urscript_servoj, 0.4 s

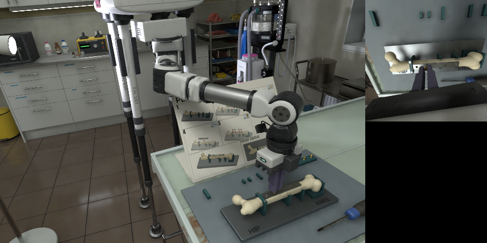R joints 29 94 -97 59 -83 87 -155, 903 6 98, 0 0 -100, -8 100 -1, 8. Torso joints 670. Base. Camera 1256 -398 552, -82 35 -45, 43 90 -7
servoj([0.4977, 1.6486, -1.6891, 1.0240, -1.4486, 1.5103, -2.7056])
rq_move(237)
set_torso([0.670])
set_base([0.000, 0.000, 0.0000])

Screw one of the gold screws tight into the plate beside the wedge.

servoj([0.4982, 1.6406, -1.6938, 1.0251, -1.4533, 1.5019, -2.7050])
rq_move(255)
